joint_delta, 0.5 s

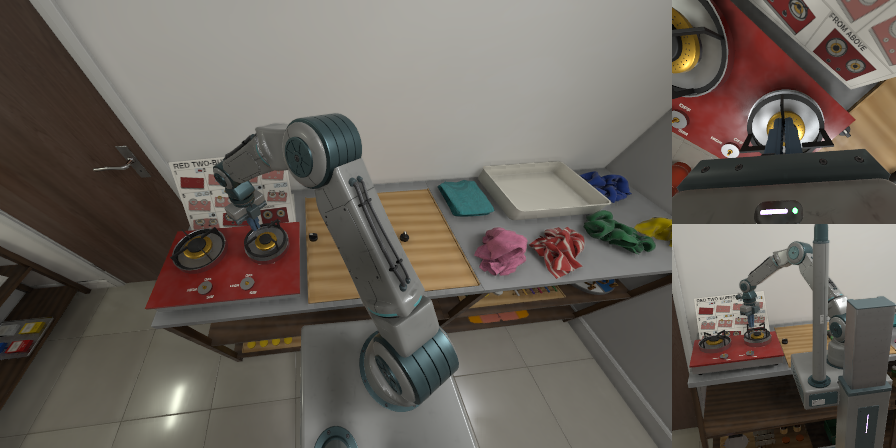R joints -27 42 21 87 -17 54 6, 497 376 164, 0 1 -100, 72 -69 -1, 3. Torso joints 553. Base. Camera 0 144 759, 63 -6 -78, -9 -100 0

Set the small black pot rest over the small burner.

R498508498496500504501497 B500500500
